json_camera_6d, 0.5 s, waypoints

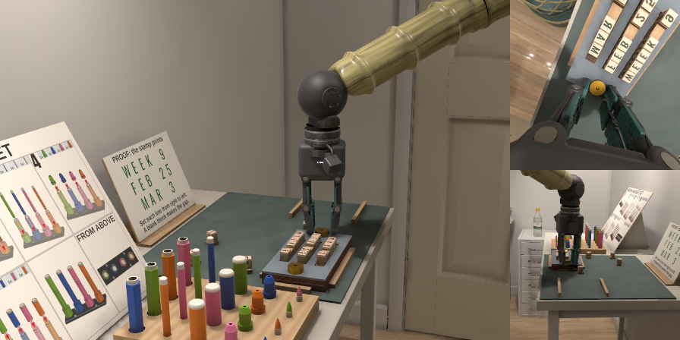R 123 93 1152, 3 96 27, -99 -1 16, 29. Camera 1236, -3 -96 -27
{"arm": {"position": [0.123, 0.093, 1.152], "rotation": [-0.155, 0.269, -0.951, -0.987, -0.013, 0.157], "gripper": 0.029}}

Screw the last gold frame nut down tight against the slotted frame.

{"arm": {"position": [0.109, 0.095, 1.146], "rotation": [0.768, 0.154, -0.621, -0.640, 0.222, -0.736], "gripper": 0.029}}
